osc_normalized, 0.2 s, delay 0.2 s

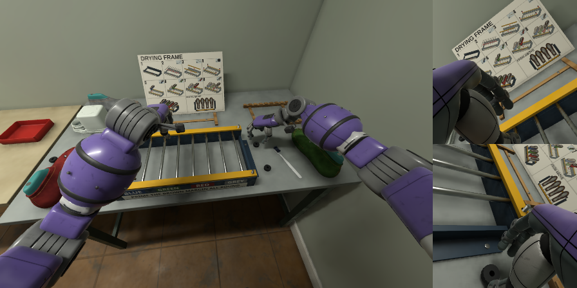R 594 -252 50, 0 0 -100, 65 76 0, 42, tips 15 19 124, 24 76 126, 6 75 125, -10 40 66. L 544 100 194, 25 0 -97, -97 0 -25, 32, tips 15 -23 124, 24 -70 125, 6 -71 125, -10 -41 66. Base. Head -7 49. Camera 147 -10 552, 66 -9 -75, -13 -99 0

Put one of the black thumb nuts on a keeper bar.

[-0.003, 0.001, -0.078, 0.000, 0.000, 0.000, 0.13, 0.000, 0.000, 0.000, 0.000, 0.000, 0.000, 0.000, 0.000, 0.000, 0.000, 0.000, 0.000, 0.000, 0.000, 0.000, 0.000, 0.000, 0.000, 0.32, 0.000, 0.000, 0.000, 0.000, 0.000, 0.000, 0.000, 0.000, 0.000, 0.000, 0.000, 0.000, 0.000, 0.000, 0.000, 0.000, 0.000]
